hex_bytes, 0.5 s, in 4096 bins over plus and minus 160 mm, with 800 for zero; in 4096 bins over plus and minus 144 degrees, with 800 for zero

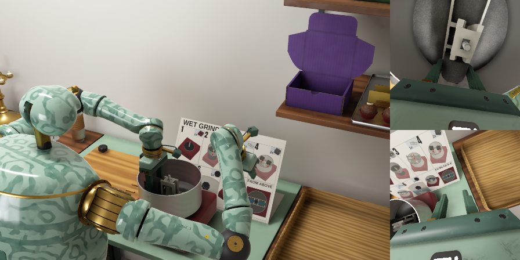R 145 844 1242, 33 82 46, 81 0 -59, 36. L -154 977 1375, 1 100 -1, -45 -1 -90, 55. Base. Camera 1133, -1 49 87, 100 2 0

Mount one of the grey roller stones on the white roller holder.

800800800800800800AC37FF7FD89080080080098D800800800
